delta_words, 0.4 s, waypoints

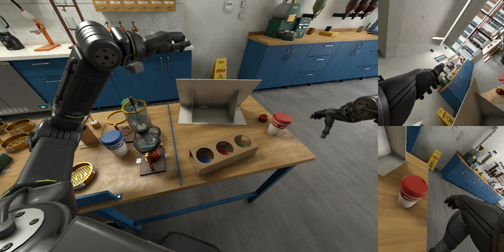R 553 383 388, 0 100 -1, 35 1 94, 81, tips 13 -24 96, 18 102 96, 3 103 97, -10 103 94, -24 99 77. L -35 125 423, 51 72 47, -56 69 -45, 0, tips 54 -80 67, 19 -68 89, 4 -71 93, -11 -66 89, -26 -58 77. Base. Head 16 44. Camera 1330, 0 70 72, 100 0 0

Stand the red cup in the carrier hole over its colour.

R left 80 up 16 away 100 cw 7t500500499i500500500m500500500r500500500l500501499 L left 1t500500500i500500500m500500500r500499500l500500500 B500500500
